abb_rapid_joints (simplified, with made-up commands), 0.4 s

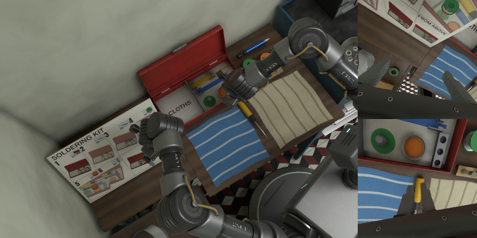R joints 124 -2 -128 96 -57 29 -2, 523 -77 83, 4 -14 -99, 9 -99 14, 15. L joints 135 23 -131 85 -74 42 142, 568 281 224, 0 0 -100, 0 -100 0, 110. Torso joints 655. Base. Camera 205 370 1428, 31 -16 -94, -74 -66 -13
T_ROB_R: MoveAbsJ [124.0,-1.8,-128.3,95.9,-57.2,28.8,-2.5], v10, fine, tool0;
T_ROB_R: g_MoveTo 14.6;
T_ROB_L: MoveAbsJ [134.5,23.0,-131.1,84.7,-74.4,41.9,142.5], v10, fine, tool0;
T_ROB_L: g_MoveTo 110.0;
Set_torso [655.1];
Set_base [0.0,0.0,0.0];

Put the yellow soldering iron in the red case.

T_ROB_R: MoveAbsJ [123.2,1.0,-123.6,102.5,-59.1,26.9,13.5], v100, fine, tool0;
T_ROB_R: g_MoveTo 28.6;
T_ROB_L: MoveAbsJ [134.5,23.0,-131.1,84.6,-74.4,41.9,142.4], v10, fine, tool0;
